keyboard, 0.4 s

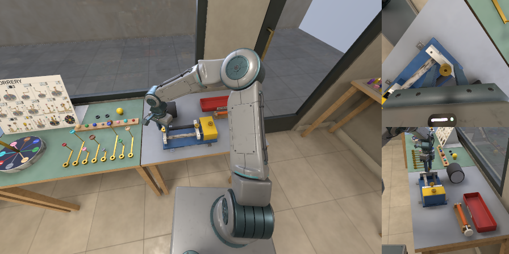R -146 604 460, 0 100 0, -87 0 49, 37. Base. Camera 696, 0 78 62, 100 0 0

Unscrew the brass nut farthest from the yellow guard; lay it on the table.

> r1 e51
